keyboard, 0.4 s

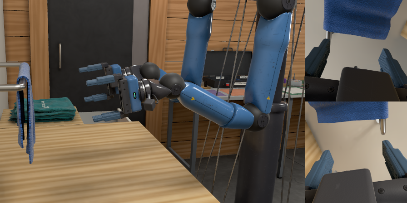R -214 223 1137, -95 17 -27, -16 -99 -5, 90. L -148 223 915, -95 17 -28, 17 98 5, 90. Base. Camera 1384, 1 23 97, 100 -4 0

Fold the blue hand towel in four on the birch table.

B 4 14 0.0
